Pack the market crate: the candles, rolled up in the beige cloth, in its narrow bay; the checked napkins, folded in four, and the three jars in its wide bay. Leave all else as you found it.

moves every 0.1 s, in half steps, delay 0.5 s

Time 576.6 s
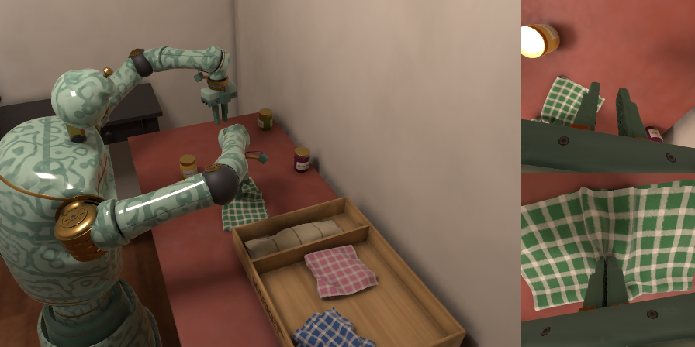C537 R480720511500600501536501407002e475652440 L465685567500600500576500565022e399642594

R500508500
R500516500
R497520499
R497520499
R497522499
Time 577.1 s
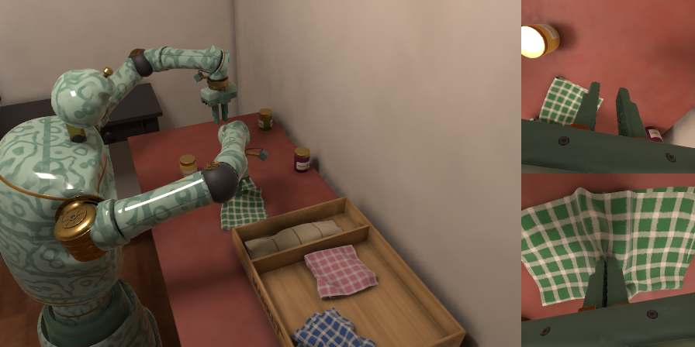C537 R480718511500600500536500407002e475651440 L465685567500600500576500565022e399642594

R500522500
R500520500
R499518498
R499512498
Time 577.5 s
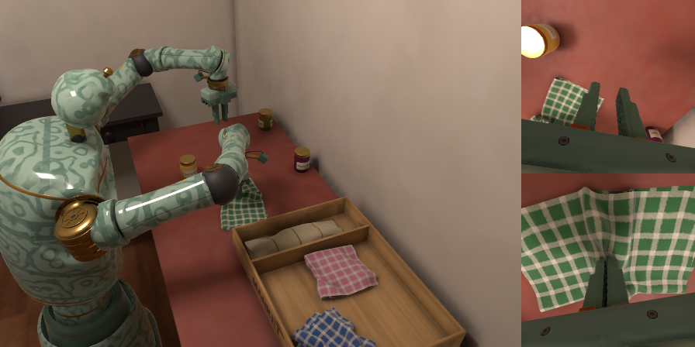C537 R480721511500600500535500406002e476652440 L465685568500600500576500565022e399642594

hold
hold
hold
R500504500498500501540
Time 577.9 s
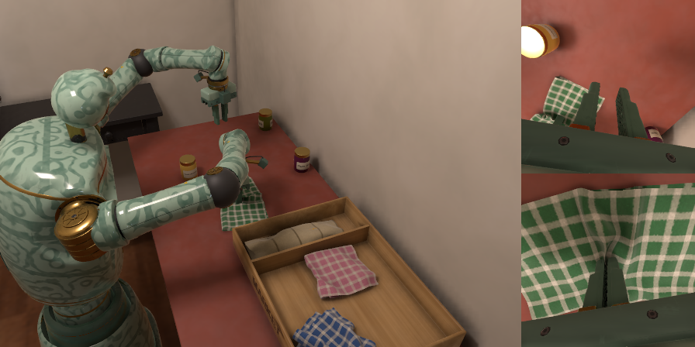C537 R480726511500600500535500406002e476655440 L465685567500600500576500565022e399642594

R500504500499500498540
R497504499500500500533
hold
hold
hold
